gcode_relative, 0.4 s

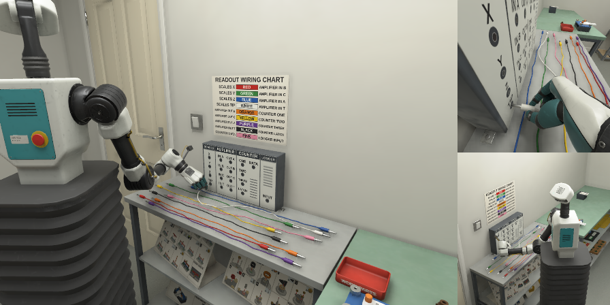R 471 -409 46, 38 -36 -85, -70 -72 0, 0, tips 15 36 125, 16 58 126, 7 44 73, -10 40 65, -21 39 59. Base. Camera -823 -589 595, 96 4 -28, 4 -100 -2

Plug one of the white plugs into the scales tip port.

G91 G1 X1.0 Y-0.2 Z1.7 A1.1 B1.3 C0.0 S0.0
M100 (thumb) 1.2 11.7 -9.1
M100 (index) 2.7 -11.0 -9.5
M100 (middle) 0.0 0.1 -2.6
M100 (ring) 0.1 -0.1 -2.5
M100 (little) 0.3 0.7 -2.6
